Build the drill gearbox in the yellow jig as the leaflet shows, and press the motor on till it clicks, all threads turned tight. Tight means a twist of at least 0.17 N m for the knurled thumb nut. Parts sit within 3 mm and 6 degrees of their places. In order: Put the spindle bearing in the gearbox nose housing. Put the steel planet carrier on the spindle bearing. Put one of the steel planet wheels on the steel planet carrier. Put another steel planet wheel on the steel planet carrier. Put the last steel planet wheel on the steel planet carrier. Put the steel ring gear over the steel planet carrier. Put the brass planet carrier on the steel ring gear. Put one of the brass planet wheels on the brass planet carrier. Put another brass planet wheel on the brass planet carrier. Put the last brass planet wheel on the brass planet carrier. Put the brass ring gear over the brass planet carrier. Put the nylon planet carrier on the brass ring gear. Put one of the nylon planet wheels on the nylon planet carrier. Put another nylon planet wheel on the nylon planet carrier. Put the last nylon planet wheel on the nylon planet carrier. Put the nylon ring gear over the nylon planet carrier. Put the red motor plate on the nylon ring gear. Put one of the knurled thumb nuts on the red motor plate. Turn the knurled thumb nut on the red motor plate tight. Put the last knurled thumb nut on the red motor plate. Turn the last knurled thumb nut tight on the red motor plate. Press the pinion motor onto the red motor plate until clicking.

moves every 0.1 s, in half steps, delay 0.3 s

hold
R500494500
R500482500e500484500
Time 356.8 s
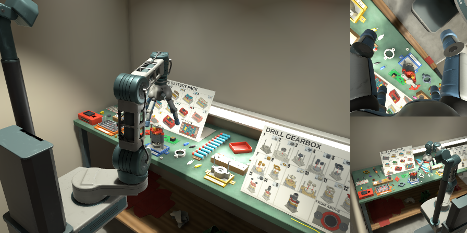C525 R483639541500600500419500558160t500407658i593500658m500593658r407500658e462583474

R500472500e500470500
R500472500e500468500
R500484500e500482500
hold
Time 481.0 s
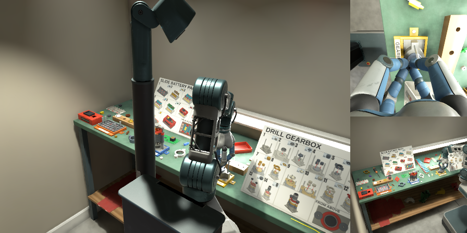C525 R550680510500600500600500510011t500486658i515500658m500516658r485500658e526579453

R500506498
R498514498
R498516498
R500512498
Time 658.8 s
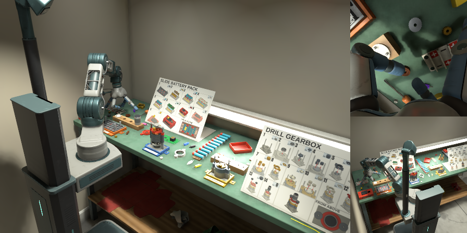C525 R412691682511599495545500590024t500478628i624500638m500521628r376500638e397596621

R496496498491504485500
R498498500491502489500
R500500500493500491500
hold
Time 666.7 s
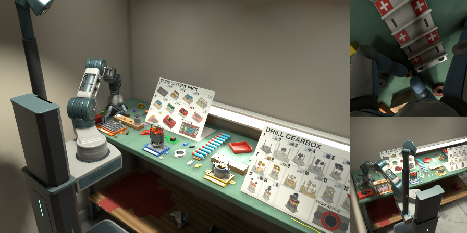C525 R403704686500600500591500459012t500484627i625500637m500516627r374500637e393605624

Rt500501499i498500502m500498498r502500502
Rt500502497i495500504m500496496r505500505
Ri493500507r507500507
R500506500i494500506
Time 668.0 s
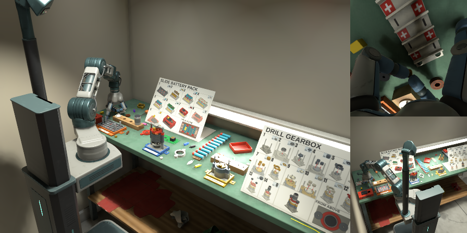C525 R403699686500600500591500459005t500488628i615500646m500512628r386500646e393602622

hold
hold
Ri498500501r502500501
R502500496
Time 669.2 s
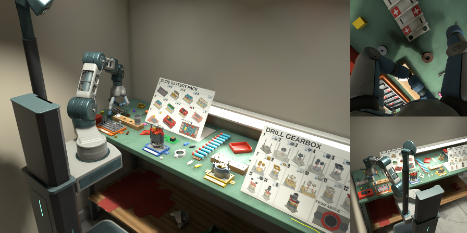C525 R411686676500600500589500454005t500488628i603500653m500512628r397500653e395593613

R567472412498514500500e504476444
R565472412498514500500
R567472412498514500500
R567474412498512500500
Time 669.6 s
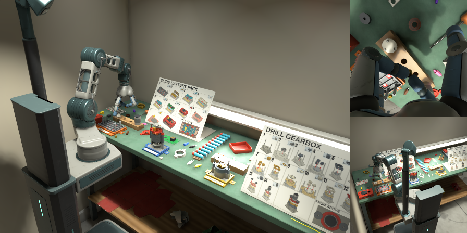C525 R425679658500600501585500447005t500488628i603500653m500512628r397500653e397585600

R567474412498512500500
R567476412498514500500
R567478412498514500500
R567478412498514500500
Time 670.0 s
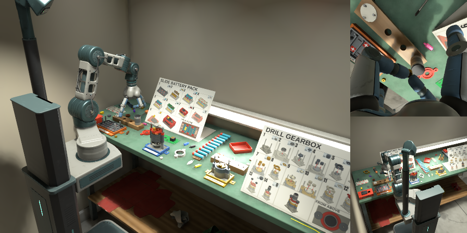C525 R439674640500600501579500439005t500488628i603500653m500512628r397500653e398581588

R567478412498516500500
R569480413498516500500
R569482415498516500500
R569484413498516500500
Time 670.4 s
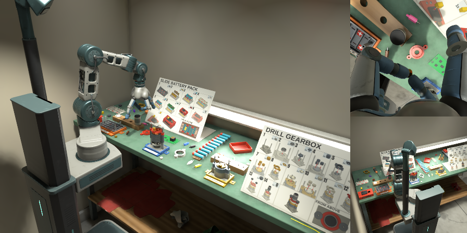C525 R453669621500600500573500431005t500488628i603500653m500512628r397500653e399578581

R569484413500516500500
R571486413500516500500
R571488415498516500500
R573490415498516500500
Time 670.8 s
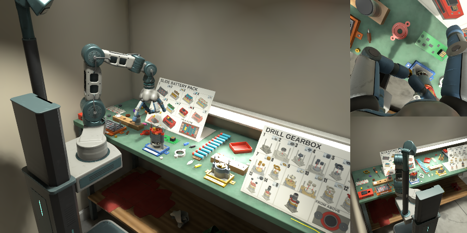C525 R468665603500600500564500423005t500488628i603500653m500512628r397500653e403578578

R573490415498518500500
R575492415500518500500
R575496417500518500500
R575498417498518500500
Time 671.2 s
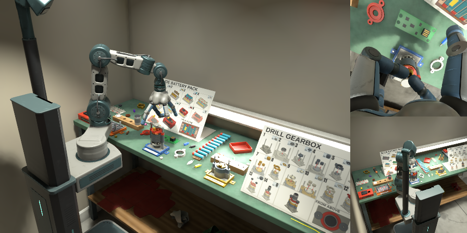C525 R483663585500600500555500416005t500488628i603500653m500512628r397500653e412578577

R575498417498520498500
R577500419500520498500
R579502420500520498500e577522472
R579506420500520500500
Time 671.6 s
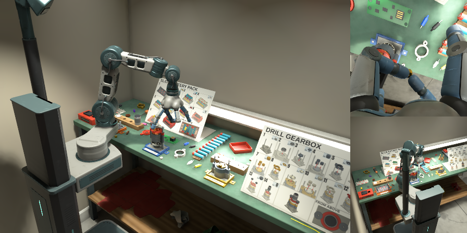C525 R498662568499600500543500410005t500488628i603500653m500512628r397500653e427579573

R578508421498520500500
R580508422498522498500
R582512422500522498500
R580512424500522498500
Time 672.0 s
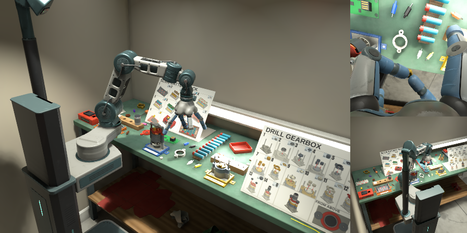C525 R515662551499600500529500404005t500488628i603500653m500512628r397500653e444583567

R582514426500522498500
R584516428500524498500
R579518430500522498500
R575520433498522498500
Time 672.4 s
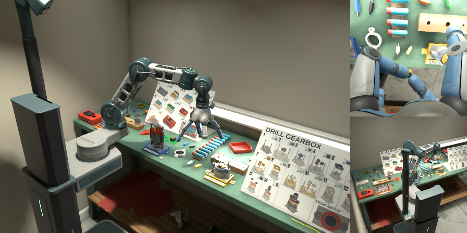C525 R532665534499600500514500401005t500488628i603500653m500512628r397500653e462589557

R566518444498518498500
R555514457500516498500
R541510468500512498500
R528510477500508498500
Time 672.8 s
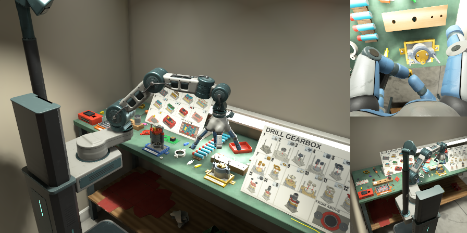C525 R547668521499600500499500400005t500488628i603500653m500512628r397500653e479597546

R515524489
R504538496
R500546500
R500544502
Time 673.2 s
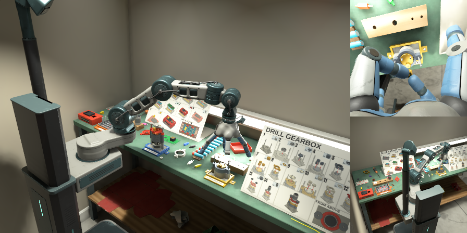C525 R556671514500600500489500401005t500488628i603500653m500512628r397500653e488604538

R500536500
R500524500
R500512500
hold
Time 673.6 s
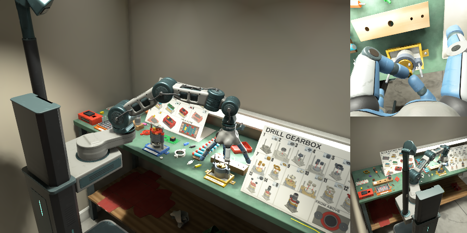C525 R556680514500600500490500401005t500488628i603500653m500512628r397500653e489606538

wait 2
R498502500
R496506498
R498508498
R500508500
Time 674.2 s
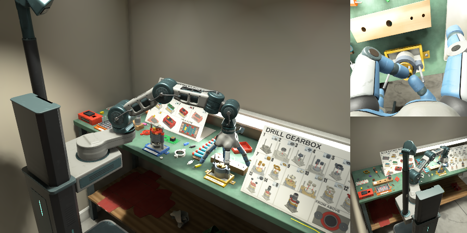C525 R557683514500600500490500401005t500488628i603500653m500512628r397500653e489607538

R500510500
R498512500
R498510500e502510502
R500510500
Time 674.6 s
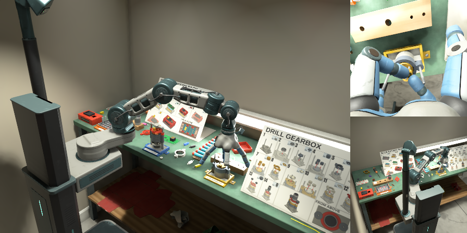C525 R556684513500600500490500401005t500488628i603500653m500512628r397500653e489607538

hold
R500506500
hold
hold
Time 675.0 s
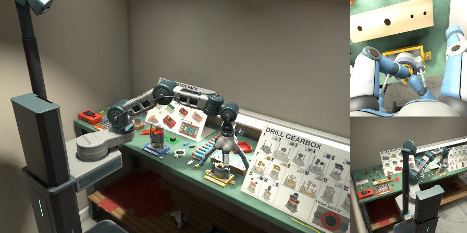C525 R556686513500600500490500401005t500488628i603500653m500512627r397500653e490609538

R500500500
R502498500
hold
R502500500
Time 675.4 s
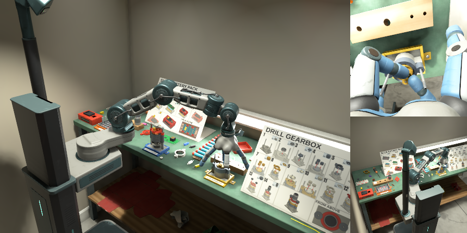C525 R556686513500600500490500401005t500488627i603500653m500512627r397500653e490609538

hold
R502502500
R500504500
hold
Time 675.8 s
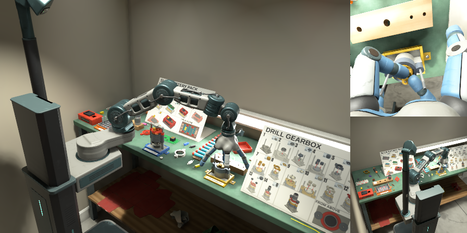C525 R557686513500600500490500401005t500488628i603500653m500512627r397500653e490609538

R500502500
hold
hold
hold
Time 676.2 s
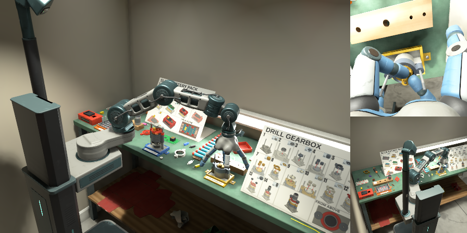C525 R557687513500600500490500401005t500488628i603500653m500512627r397500653e490609538

R500500498
hold
R500500498
Rt500501499m500498498
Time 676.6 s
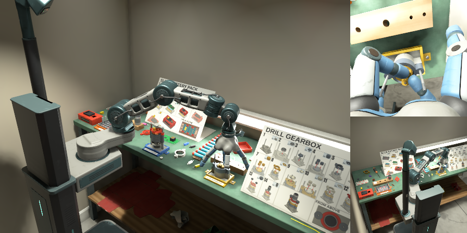C525 R557687513500600500490500401005t500488628i603500653m500512627r397500653e490609538

Rm500499499
Rt500499500m500501500
Rt500496500m500504500
Rt500494500m500506500
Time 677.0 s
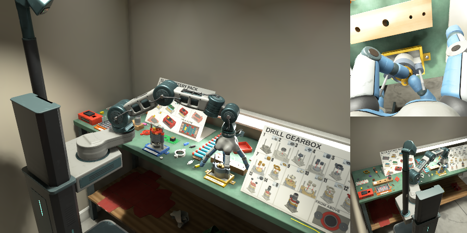C525 R557687513500600500490500401005t500488628i603500653m500512627r397500653e490609538

Rt500493500i510500494m500507500r490500494
Ri514500491r486500491
Ri516500489m500503500r486500490
R500498500i513500490r488500491
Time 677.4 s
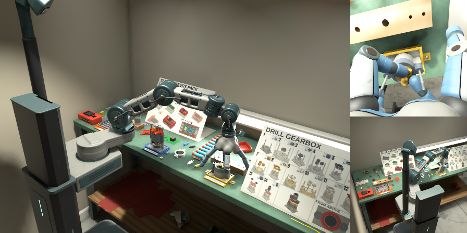C525 R557687513500600500490500401012t500484627i603500653m500515627r397500653e490609538

R500494500r492500493
R500488500i505500496r494500496
R498480500r496500497
R498472500
